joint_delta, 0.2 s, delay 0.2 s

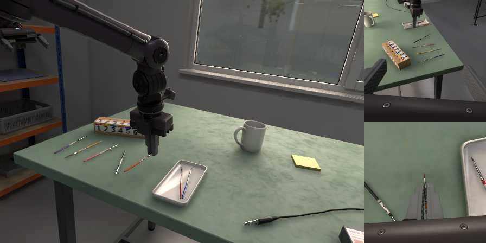R joints 14 79 -30 73 -63 -3 -108, 417 -584 53, 17 2 -99, 7 -100 -1, 4. L joints 49 54 -56 109 -50 33 -142, 428 15 275, -13 -93 -33, -97 19 -13, 110. Torso joints 806. Camera -103 -964 380, 82 46 -34, 52 -85 9

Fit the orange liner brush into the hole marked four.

R355639495629727626611496 L500501500500500501500500
